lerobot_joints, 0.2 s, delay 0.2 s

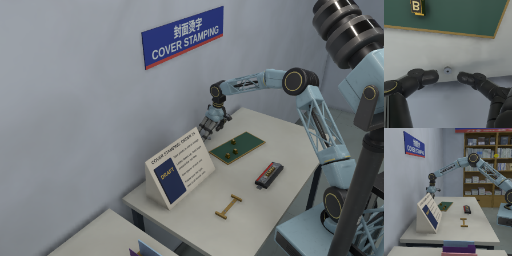R joints 16 48 31 75 -24 58 -86, 891 47 67, 10 6 -99, -23 97 3, 31, tips 0 -28 158, 30 124 157, 0 26 160, -30 123 159. Torso joints 404. Base. Camera -398 897 1067, 74 -41 -53, -49 -87 -2
{"j1.pos": 15.7, "j2.pos": 48.3, "j3.pos": 31.3, "j4.pos": 74.6, "j5.pos": -24.0, "j6.pos": 57.8, "j7.pos": -86.0, "grip.pos": 21, "thumb_x.pos": 0.0, "thumb_y.pos": -28.3, "thumb_z.pos": 157.9, "index_x.pos": 30.3, "index_y.pos": 124.4, "index_z.pos": 156.9, "middle_x.pos": 0.0, "middle_y.pos": 26.4, "middle_z.pos": 160.0, "ring_x.pos": -30.3, "ring_y.pos": 122.7, "ring_z.pos": 158.8, "t1.pos": 403.9, "forward.pos": 0.0, "left.pos": 0.0, "turn_left.pos": 0.0}

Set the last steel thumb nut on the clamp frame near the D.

{"j1.pos": 15.2, "j2.pos": 53.5, "j3.pos": 32.9, "j4.pos": 69.2, "j5.pos": -26.0, "j6.pos": 57.3, "j7.pos": -94.7, "grip.pos": 21, "thumb_x.pos": 0.0, "thumb_y.pos": -28.5, "thumb_z.pos": 157.9, "index_x.pos": 30.3, "index_y.pos": 124.0, "index_z.pos": 156.7, "middle_x.pos": 0.0, "middle_y.pos": 26.7, "middle_z.pos": 160.2, "ring_x.pos": -30.3, "ring_y.pos": 124.8, "ring_z.pos": 156.8, "t1.pos": 403.9, "forward.pos": 0.0, "left.pos": 0.0, "turn_left.pos": 0.0}
